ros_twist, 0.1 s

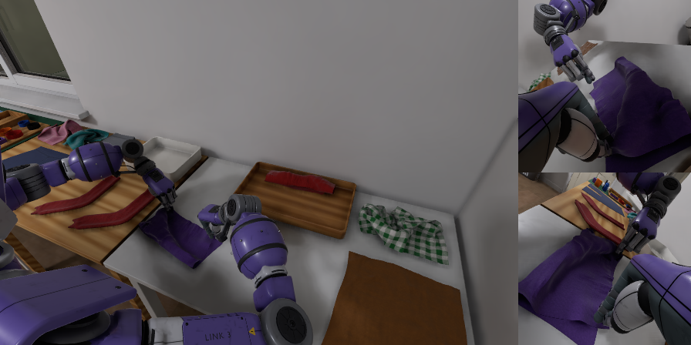R 499 -92 811, 4 15 -99, 20 97 15, 0, tips 7 47 122, 19 41 122, 7 44 73, -10 40 65. L 541 108 812, -3 -15 -99, 20 97 -16, 0, tips 10 -40 125, 17 -49 125, 6 -45 63, -10 -43 56. Base. Camera 71 -467 1468, 72 34 -61, 41 -91 -3

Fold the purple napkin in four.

right_twist: {linear: {x: 0.012, y: -0.002, z: -0.026}, angular: {x: 0.00, y: 0.00, z: 0.00}}
right_gripper: {position: 0.000}
right_thumb: {thumb_x: 0.000, thumb_y: 0.000, thumb_z: 0.000}
right_index: {index_x: 0.000, index_y: 0.000, index_z: 0.000}
right_middle: {middle_x: 0.000, middle_y: 0.000, middle_z: 0.000}
right_ring: {ring_x: 0.000, ring_y: 0.001, ring_z: 0.010}
left_twist: {linear: {x: 0.015, y: -0.007, z: -0.016}, angular: {x: 0.07, y: -0.05, z: -0.01}}
left_gripper: {position: 0.000}
left_thumb: {thumb_x: 0.000, thumb_y: 0.000, thumb_z: 0.000}
left_index: {index_x: 0.000, index_y: 0.000, index_z: 0.000}
left_middle: {middle_x: 0.000, middle_y: 0.000, middle_z: 0.000}
left_ring: {ring_x: 0.000, ring_y: 0.000, ring_z: 0.000}
cmd_vel: {linear: {x: 0.000, y: 0.000}, angular: {z: 0.00}}
